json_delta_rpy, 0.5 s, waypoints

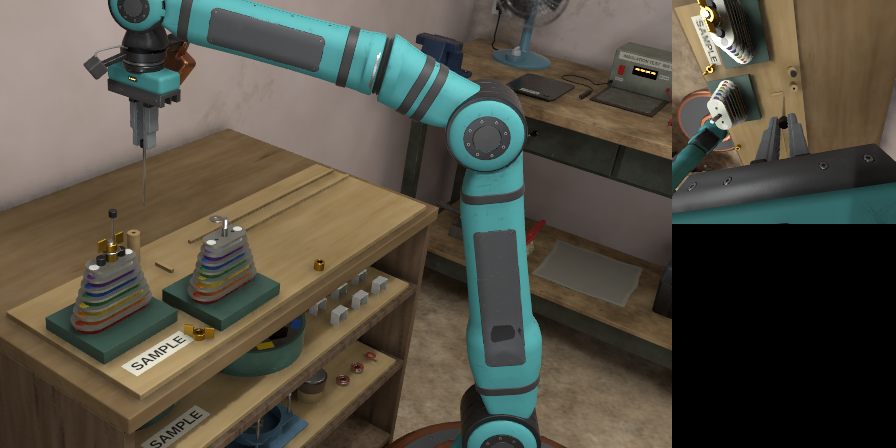R 619 380 257, 0 0 -100, 99 16 0, 12. Camera -362 1136 772, 53 -71 -47, -76 -64 10

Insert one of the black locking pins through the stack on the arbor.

{"arm": {"position": {"x": -155.2, "y": -16.1, "z": 35.3}, "rotation": {"roll": 0.3, "pitch": -0.1, "yaw": -3.5}, "grip": 0.00}}
